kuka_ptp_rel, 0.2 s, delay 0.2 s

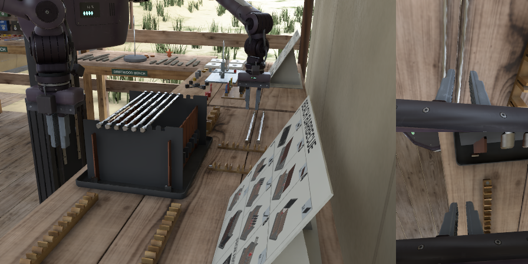R joints 114 75 -130 137 -74 -8 34, 305 -279 142, 0 0 -100, 92 40 0, 12. L joints 101 77 -126 98 -65 -1 -136, 405 439 81, -1 0 -100, -92 -40 1, 22. Torso joints 781. Base. Camera 1006 -745 457, -54 77 -34, 81 58 2

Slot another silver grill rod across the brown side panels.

R: PTP_REL {A1 -0.03, A2 0.02, A3 -0.05, A4 0.03, A5 0.05, A6 -0.09, A7 0.00}
L: PTP_REL {A1 -4.86, A2 -1.64, A3 1.25, A4 -2.53, A5 3.57, A6 -0.14, A7 -0.59}
L: GRIP(0.2)
